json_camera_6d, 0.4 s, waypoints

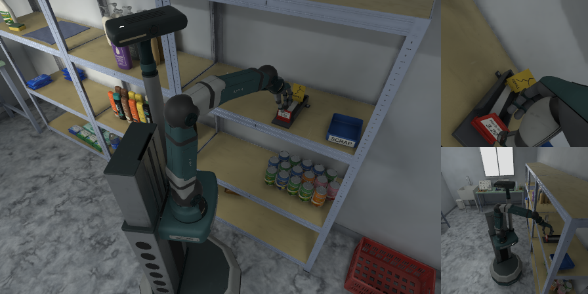R 267 -171 1165, 29 73 62, 52 -66 54, 32, tips 15 23 124, 21 69 125, 4 70 125. Base. Camera 768, -2 -72 -69
{"arm": {"position": [0.267, -0.171, 1.165], "rotation": [-0.801, -0.167, 0.575, 0.524, -0.659, 0.539], "gripper": 0.032, "thumb": [0.015, 0.023, 0.124], "index": [0.021, 0.069, 0.125], "middle": [0.004, 0.070, 0.125]}, "base": [0.000, 0.000, 0.000]}

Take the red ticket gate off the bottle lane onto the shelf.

{"arm": {"position": [0.268, -0.147, 1.184], "rotation": [-0.799, -0.165, 0.578, 0.526, -0.657, 0.540], "gripper": 0.021, "thumb": [0.015, 0.029, 0.124], "index": [0.021, 0.065, 0.125], "middle": [0.004, 0.066, 0.125]}, "base": [0.000, 0.000, 0.001]}
